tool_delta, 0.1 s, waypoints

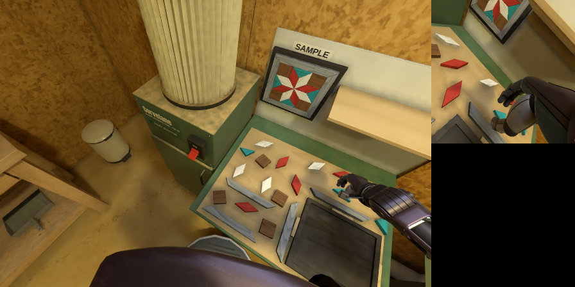R 427 587 200, 0 100 -1, 39 1 92, 26, tips 13 22 103, 19 60 105, 5 62 104, -8 34 55, -18 33 49. Base. Head 13 56. Camera 760, 0 83 56, 100 0 0

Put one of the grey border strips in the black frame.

R462513552499499503501t499493501i501503500m500501501r500500501l500500501 B500500500
